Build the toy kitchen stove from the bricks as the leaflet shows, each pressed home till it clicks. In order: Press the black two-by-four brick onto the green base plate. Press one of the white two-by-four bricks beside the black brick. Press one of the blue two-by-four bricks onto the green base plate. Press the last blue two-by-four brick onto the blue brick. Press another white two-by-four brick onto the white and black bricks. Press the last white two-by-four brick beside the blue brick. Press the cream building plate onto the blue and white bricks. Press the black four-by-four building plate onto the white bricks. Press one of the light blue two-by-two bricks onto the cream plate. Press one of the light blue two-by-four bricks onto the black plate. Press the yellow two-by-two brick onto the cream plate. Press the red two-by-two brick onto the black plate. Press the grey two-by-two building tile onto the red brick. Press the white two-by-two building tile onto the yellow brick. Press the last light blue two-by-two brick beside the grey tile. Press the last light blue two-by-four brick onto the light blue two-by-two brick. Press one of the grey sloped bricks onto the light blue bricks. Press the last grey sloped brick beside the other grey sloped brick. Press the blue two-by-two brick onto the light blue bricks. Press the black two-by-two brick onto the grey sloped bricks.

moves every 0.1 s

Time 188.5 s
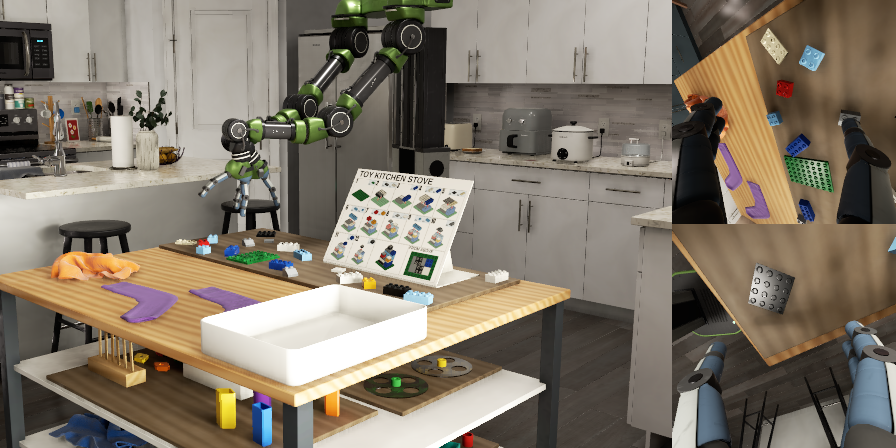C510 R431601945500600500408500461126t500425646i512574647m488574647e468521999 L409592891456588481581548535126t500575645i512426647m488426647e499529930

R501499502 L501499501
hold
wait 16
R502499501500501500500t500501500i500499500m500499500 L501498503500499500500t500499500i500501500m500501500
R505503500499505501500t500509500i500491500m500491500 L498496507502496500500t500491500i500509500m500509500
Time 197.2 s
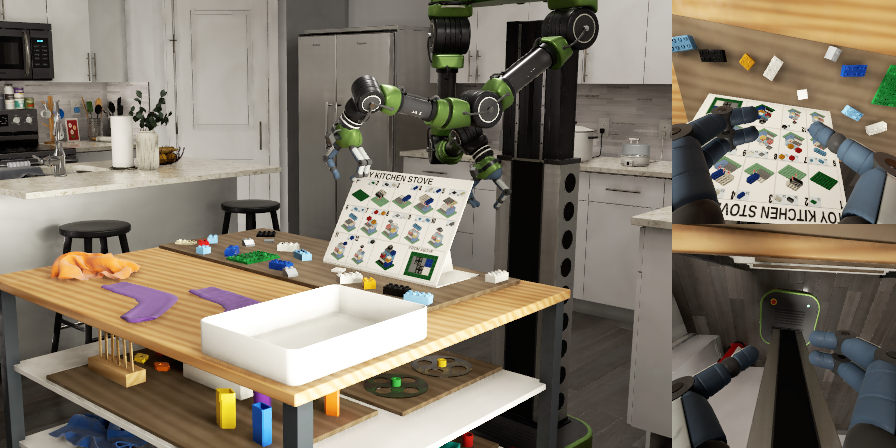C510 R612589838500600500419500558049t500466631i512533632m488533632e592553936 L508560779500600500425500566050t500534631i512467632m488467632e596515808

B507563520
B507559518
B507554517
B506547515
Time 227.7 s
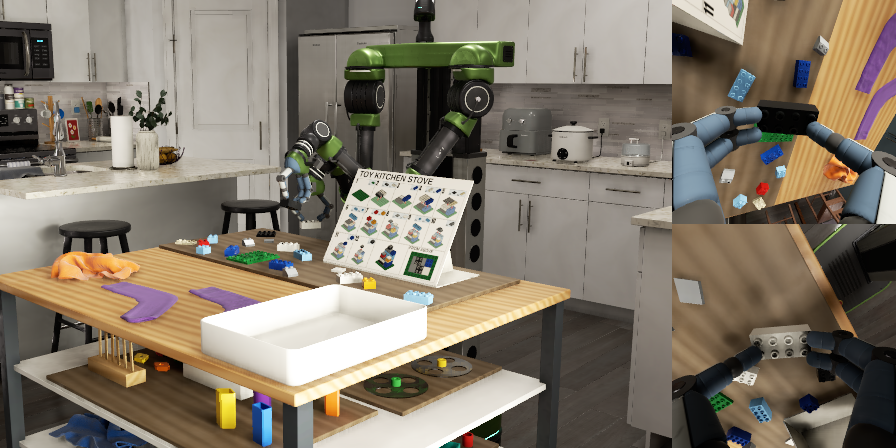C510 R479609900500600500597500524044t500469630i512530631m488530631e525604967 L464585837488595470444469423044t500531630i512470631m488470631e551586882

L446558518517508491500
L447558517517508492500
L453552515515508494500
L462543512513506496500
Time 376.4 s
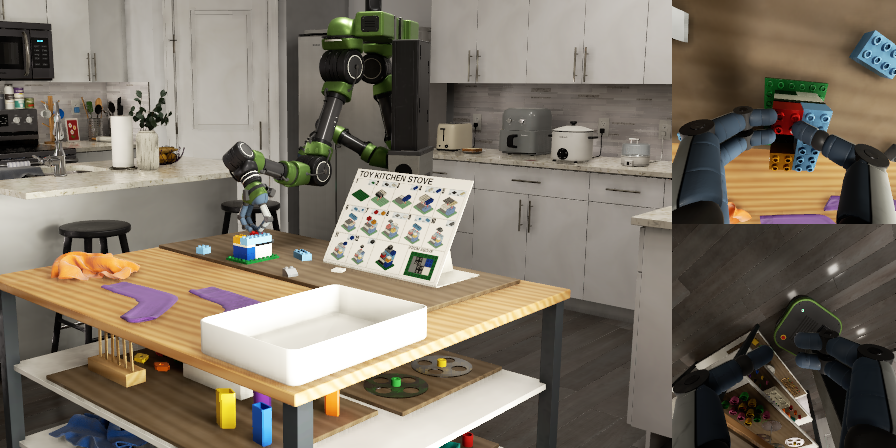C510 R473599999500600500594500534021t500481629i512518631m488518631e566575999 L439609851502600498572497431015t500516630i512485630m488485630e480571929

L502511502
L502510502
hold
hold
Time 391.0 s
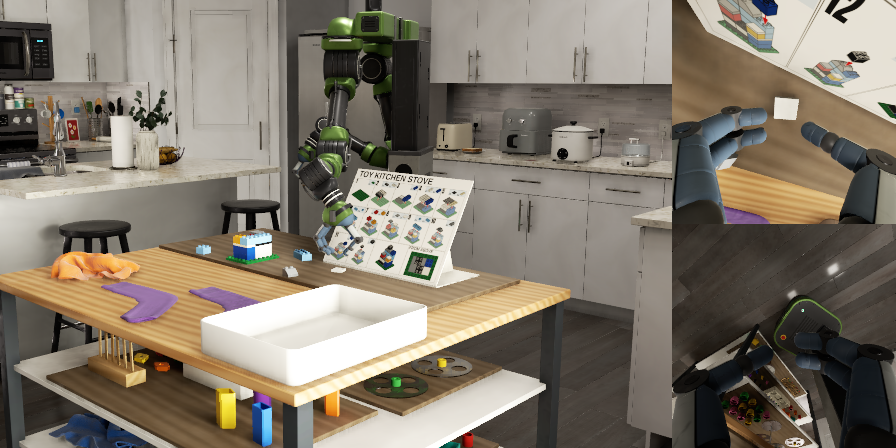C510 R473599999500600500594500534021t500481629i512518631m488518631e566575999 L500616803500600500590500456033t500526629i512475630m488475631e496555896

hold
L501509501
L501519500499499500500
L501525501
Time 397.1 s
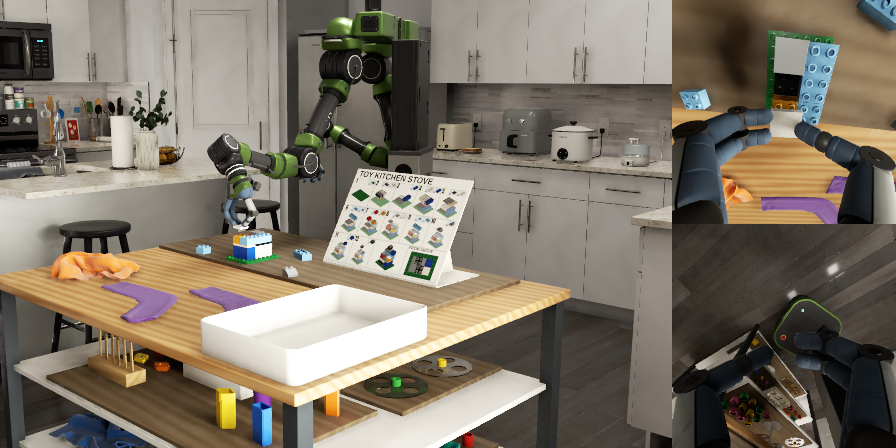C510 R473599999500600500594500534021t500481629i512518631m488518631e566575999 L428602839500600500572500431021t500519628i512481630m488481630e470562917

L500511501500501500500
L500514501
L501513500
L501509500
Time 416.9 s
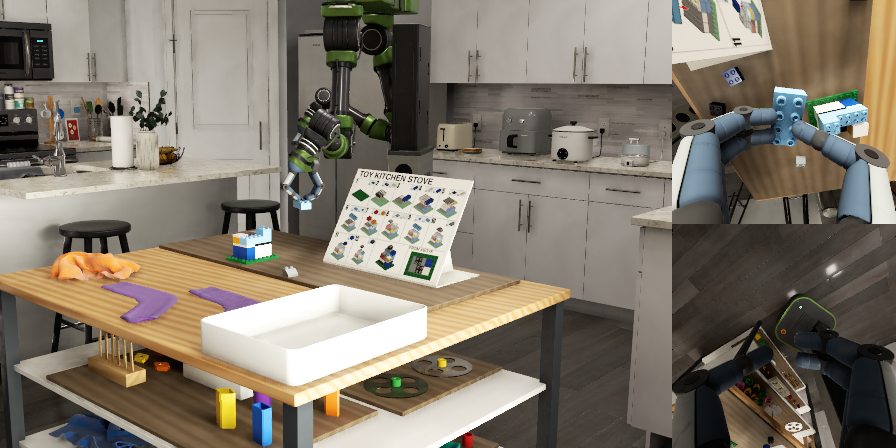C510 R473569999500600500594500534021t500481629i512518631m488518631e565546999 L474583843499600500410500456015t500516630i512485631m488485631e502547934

hold
hold
hold
L500498501
hold
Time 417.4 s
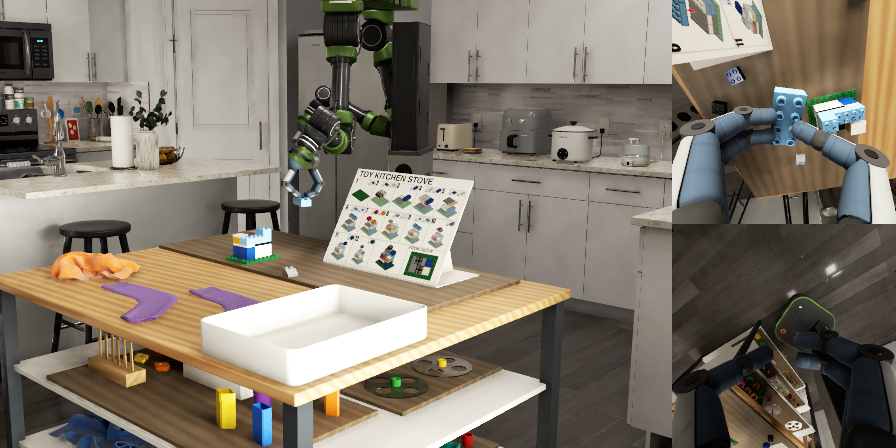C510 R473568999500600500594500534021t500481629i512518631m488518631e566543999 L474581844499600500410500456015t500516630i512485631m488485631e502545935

hold
R501499501 B497501500
B489505500
B477510499
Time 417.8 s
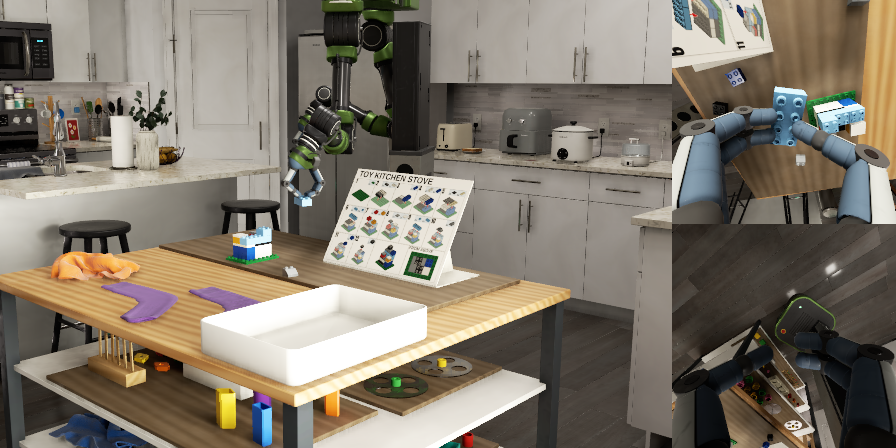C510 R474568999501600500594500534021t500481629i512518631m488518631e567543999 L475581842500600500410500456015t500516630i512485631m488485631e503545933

B465515499
B455520498
B447524498
B442526498
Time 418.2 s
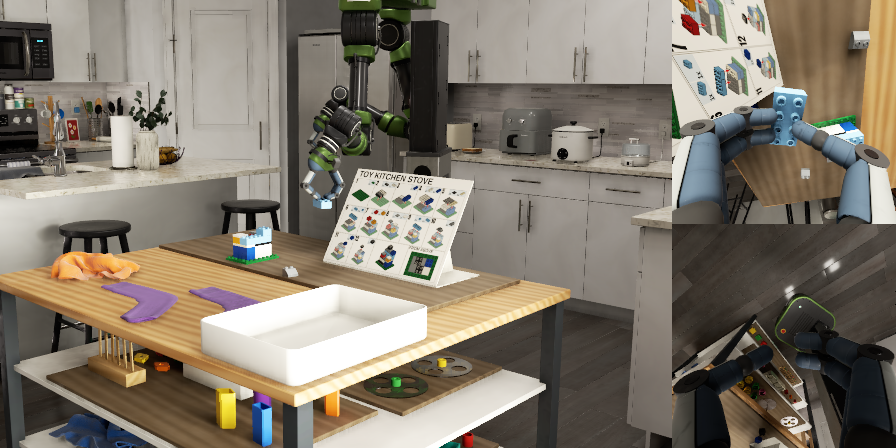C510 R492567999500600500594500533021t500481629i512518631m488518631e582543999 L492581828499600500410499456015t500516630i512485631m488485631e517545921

B440526499
B441525498
B445524498
B450522498
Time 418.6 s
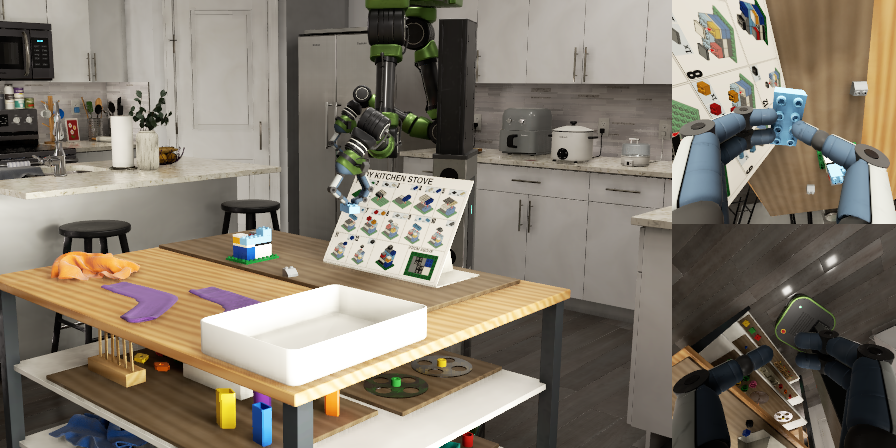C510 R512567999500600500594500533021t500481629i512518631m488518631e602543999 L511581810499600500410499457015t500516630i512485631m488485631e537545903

B458519499
B468514499
B480509499
B491504500
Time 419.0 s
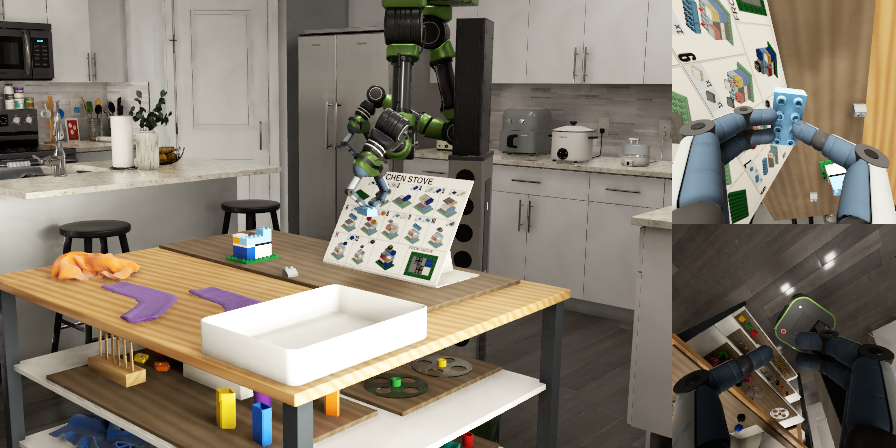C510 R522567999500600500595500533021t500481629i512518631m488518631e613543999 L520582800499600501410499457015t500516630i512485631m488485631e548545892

hold
hold
hold
hold
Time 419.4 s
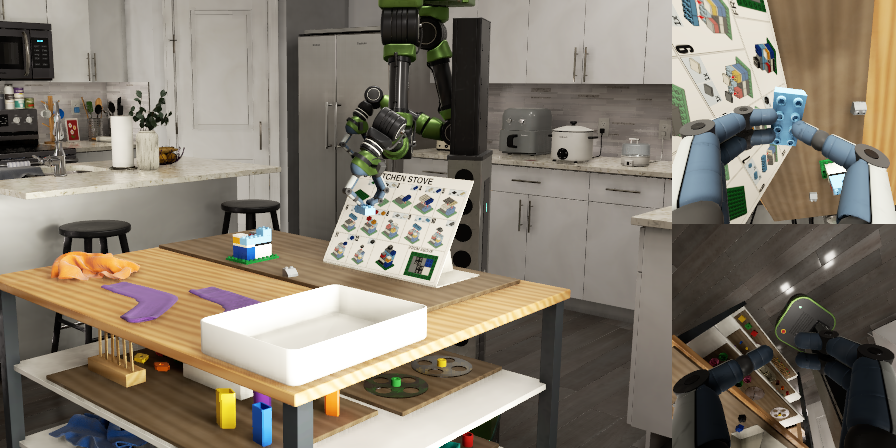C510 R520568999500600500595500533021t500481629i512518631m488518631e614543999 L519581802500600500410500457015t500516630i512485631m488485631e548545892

L503500498500500500500
hold
hold
hold
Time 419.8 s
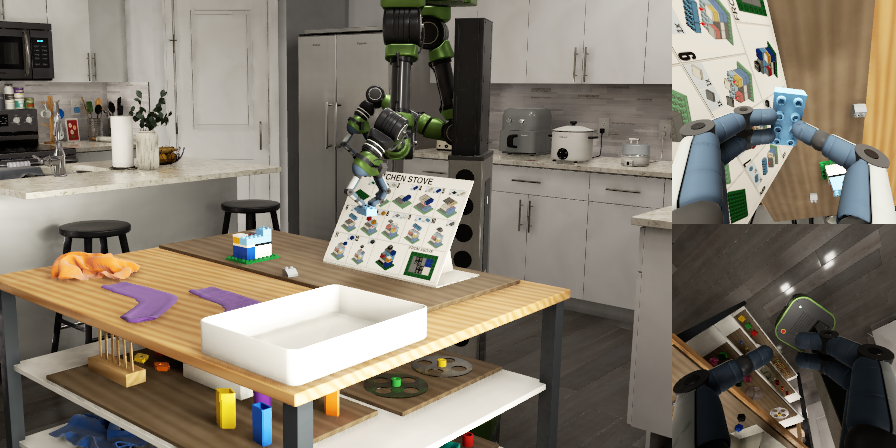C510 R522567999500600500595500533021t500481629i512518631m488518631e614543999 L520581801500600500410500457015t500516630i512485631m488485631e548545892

hold
L490499508499503499500
L480499514499507499500
L465500523498513499500
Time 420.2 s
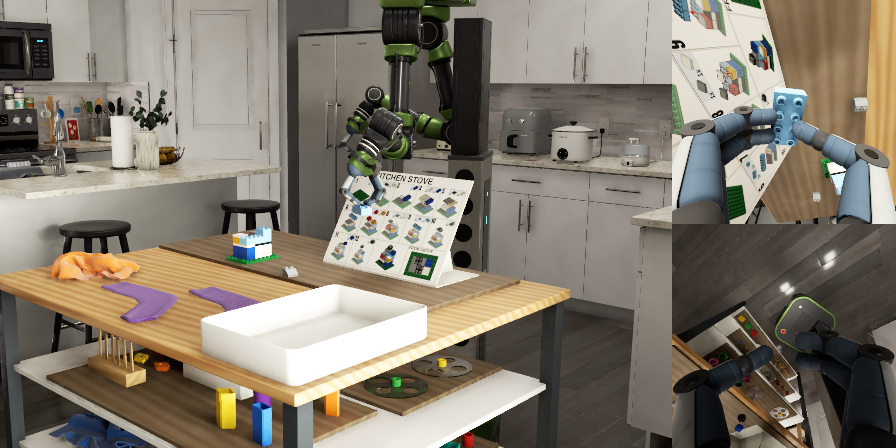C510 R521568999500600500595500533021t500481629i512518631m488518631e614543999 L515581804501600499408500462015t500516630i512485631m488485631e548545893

L454500529498517499500
L447501535497520499500
L444500537496521499500
L444500539495522499500t500492496i500505498m500506497
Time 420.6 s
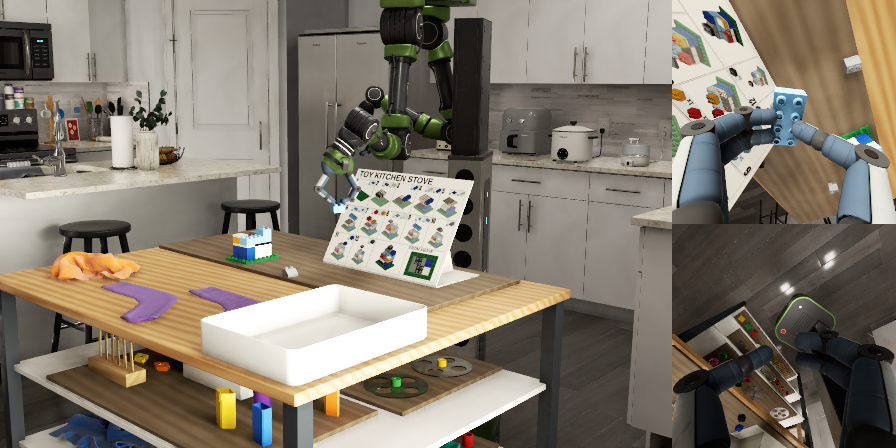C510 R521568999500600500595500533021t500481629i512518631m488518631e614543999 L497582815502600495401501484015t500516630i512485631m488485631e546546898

L444500538495522499500t500493496i500504498
L444501536495522498500i500505498
L443504533495522497500t500492495m500507497
L441507530497523497500t500491494i500506497
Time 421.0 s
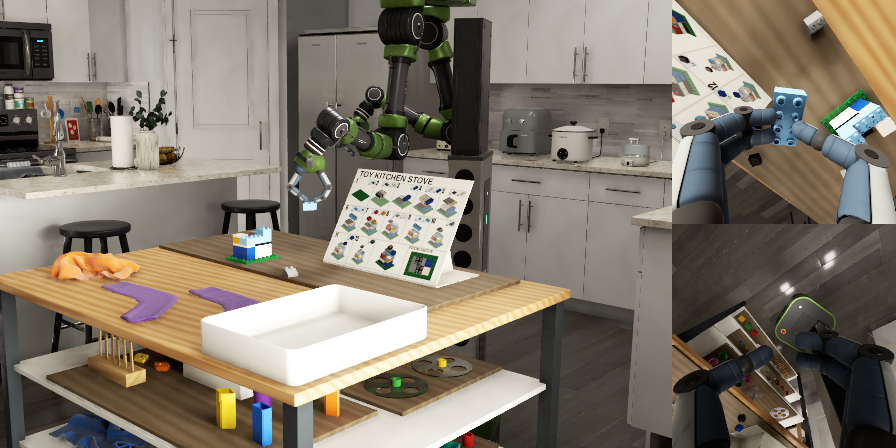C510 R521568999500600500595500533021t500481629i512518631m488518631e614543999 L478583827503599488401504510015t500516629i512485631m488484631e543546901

L440509526499524496500t500493496i500504498m500505497
L439512521502526497500i500505498m500506497
L439516517504527497500t500492496m500507497
L439520512507528498500i500506497m500507496
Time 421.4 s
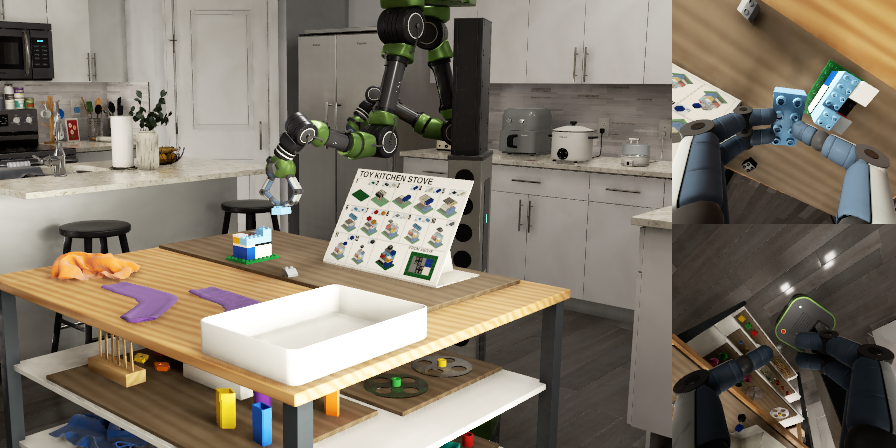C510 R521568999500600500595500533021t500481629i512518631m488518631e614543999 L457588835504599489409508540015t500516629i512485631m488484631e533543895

L441522507508528499500t500491495m500508496
L450521504509525501500
L461518502508521503500
L475512502506515503500
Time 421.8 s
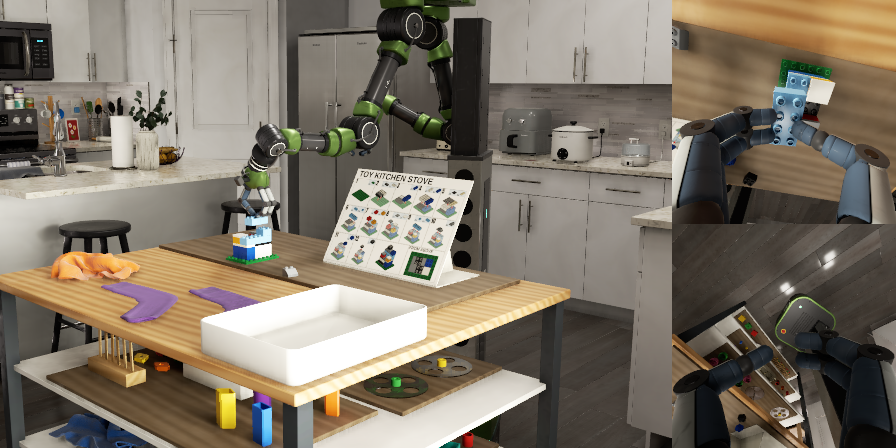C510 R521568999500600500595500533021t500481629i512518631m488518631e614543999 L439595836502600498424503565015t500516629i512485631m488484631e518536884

L486507501503509503500
L494502501t500493496m500507496
Lt500494497i500505498m500506497
hold
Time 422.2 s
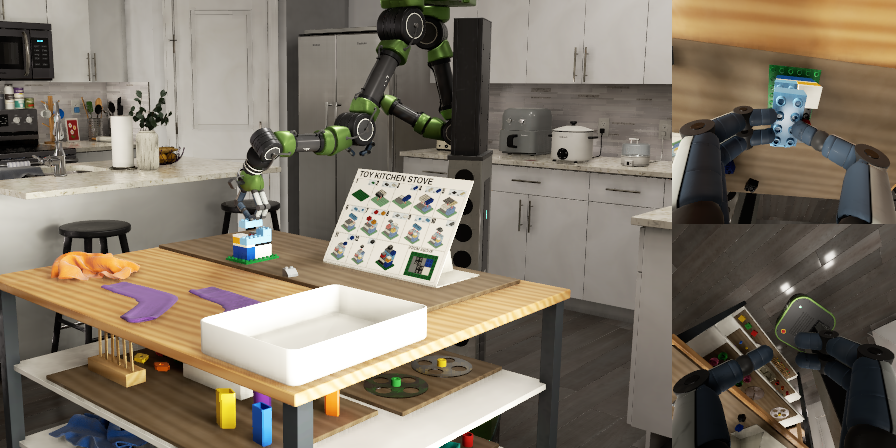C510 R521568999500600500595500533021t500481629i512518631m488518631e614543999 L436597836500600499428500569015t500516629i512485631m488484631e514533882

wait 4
L502499500
hold
hold
hold
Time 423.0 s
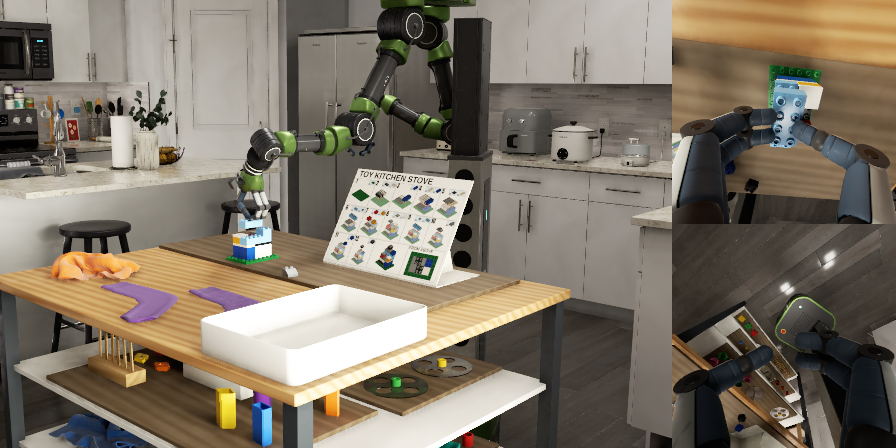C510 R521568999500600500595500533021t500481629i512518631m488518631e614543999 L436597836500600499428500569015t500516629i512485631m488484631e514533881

L503502499501499500500
L504506497501498501500
L504510498
L504512500
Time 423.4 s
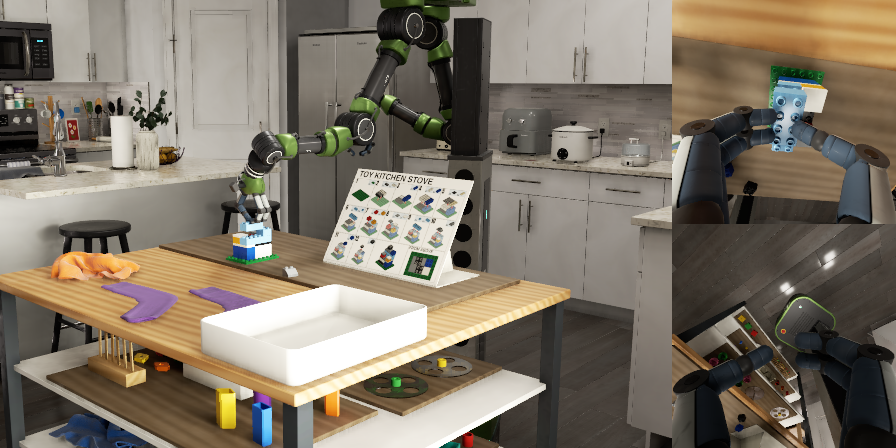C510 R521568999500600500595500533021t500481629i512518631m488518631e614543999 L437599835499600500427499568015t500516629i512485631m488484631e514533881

L503513502500499500500
L502511502
L500507502
L500503502
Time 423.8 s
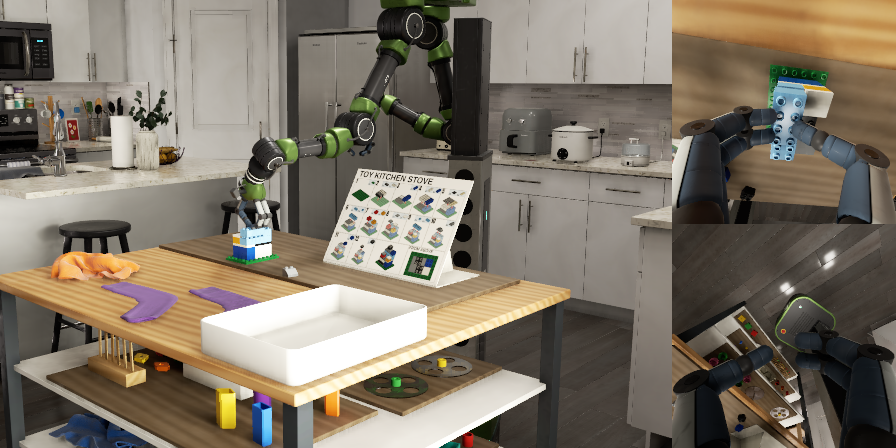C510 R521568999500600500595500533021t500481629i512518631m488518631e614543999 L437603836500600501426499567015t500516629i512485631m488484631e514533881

L500502502
L501502501
L502505501
L503508501
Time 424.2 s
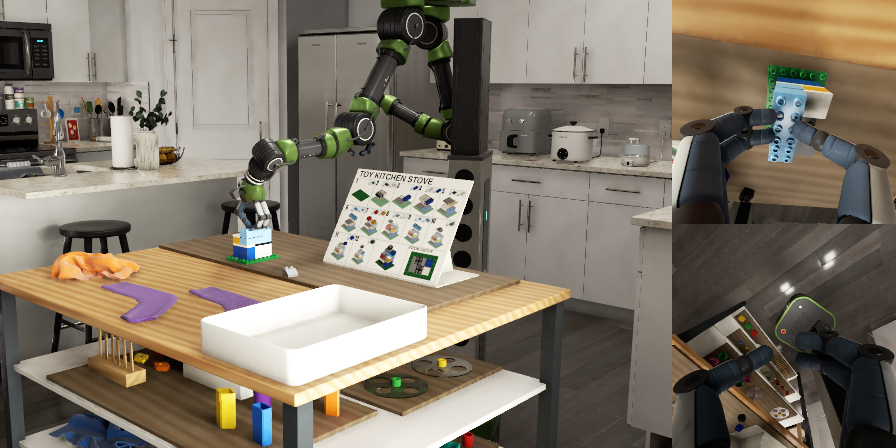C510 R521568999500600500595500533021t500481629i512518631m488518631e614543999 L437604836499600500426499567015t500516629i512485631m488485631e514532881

L503512502t500492496m500507497
L504515502i500506498
L505517502t500491496i500506498m500507497
L505518502
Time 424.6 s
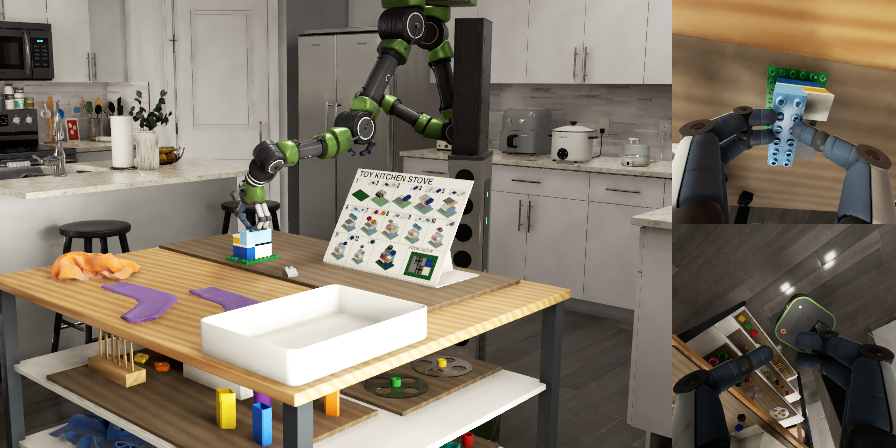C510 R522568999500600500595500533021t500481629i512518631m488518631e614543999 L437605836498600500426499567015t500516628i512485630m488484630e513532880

hold
hold
hold
L504509502t500493498i500505499m500506499
L503504501t500498500i500502500m500502500
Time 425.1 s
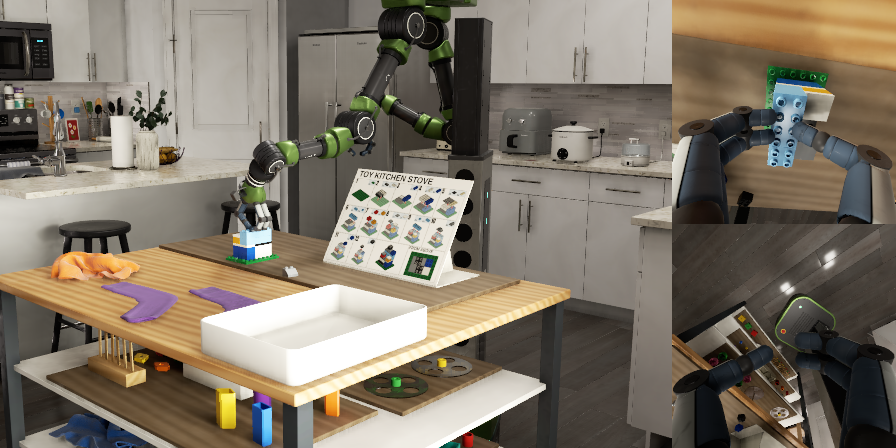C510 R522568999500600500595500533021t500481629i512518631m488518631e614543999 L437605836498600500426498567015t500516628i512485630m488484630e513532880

L502500501t500501500i500499500m500499500
L502497501
L502494501t500501500
L502490501t500501500i500499500m500499500
